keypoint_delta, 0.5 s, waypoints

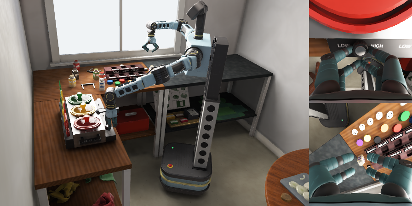R 10 734 2139, 1 100 0, -99 1 15, 24, tips 19 -20 109, 19 20 109, -19 20 109, -19 -20 109. L -209 952 1362, -1 100 -1, -37 0 93, 26, tips 18 21 130, 19 -22 130, -19 -5 126, -19 5 126. Base. Camera 1013, 3 49 87, 100 -6 0

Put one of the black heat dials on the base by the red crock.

R501500500500499500500499500t500499500i500501500m500501500r500500500 L500498500507500487496500514t500478491i500535483m500517490r500484490 B500500500
